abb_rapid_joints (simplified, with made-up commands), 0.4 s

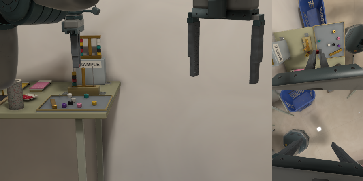R joints -3 108 4 130 -76 80 -140, 389 -460 1037, 0 0 -100, 0 -100 0, 128. L joints 86 39 -87 77 87 -90 -19, 711 296 931, -1 -1 -100, -84 -54 1, 15. Torso joints 703. Camera -477 -885 1244, 77 59 -25, 60 -80 -2
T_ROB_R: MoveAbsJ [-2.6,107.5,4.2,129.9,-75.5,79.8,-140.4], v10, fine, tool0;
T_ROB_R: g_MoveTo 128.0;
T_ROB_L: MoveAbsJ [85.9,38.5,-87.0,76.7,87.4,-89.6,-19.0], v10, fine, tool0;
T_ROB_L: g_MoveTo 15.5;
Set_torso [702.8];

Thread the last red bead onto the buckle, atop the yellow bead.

T_ROB_R: MoveAbsJ [-2.5,107.5,4.1,129.9,-75.5,79.9,-140.4], v10, fine, tool0;
T_ROB_L: MoveAbsJ [86.5,37.8,-86.1,64.7,86.8,-90.3,-30.2], v200, fine, tool0;
T_ROB_L: g_MoveTo 9.8;
